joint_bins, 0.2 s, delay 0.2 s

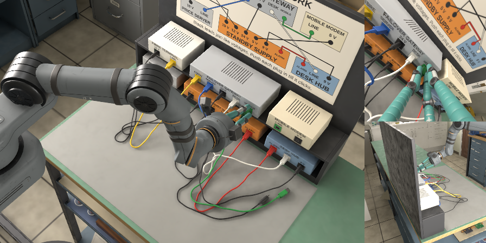R joints -3 65 75 89 92 73 -94, 673 -330 163, 93 0 -36, 36 -1 93, 16. Torso joints 915. Base. Camera -146 -701 1257, 49 36 -80, 63 -78 4

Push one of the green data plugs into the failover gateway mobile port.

128 128 128 128 128 128 128 0 128 128 128 128
